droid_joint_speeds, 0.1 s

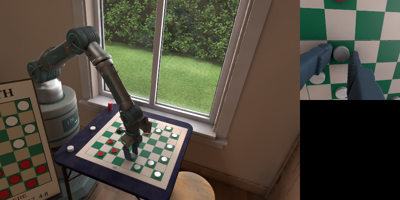R joints 16 50 92 12 38 -5, 618 -134 736, 4 12 -99, 34 93 13, 34. Torso joints 104. Base. Camera 856 -853 1484, -21 84 -50, 96 28 7

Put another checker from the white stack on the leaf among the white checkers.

[0.13, -0.28, 0.49, 0.13, -0.18, -0.26, 0.63, 0.000, 0.000, 0.000, 0.00]
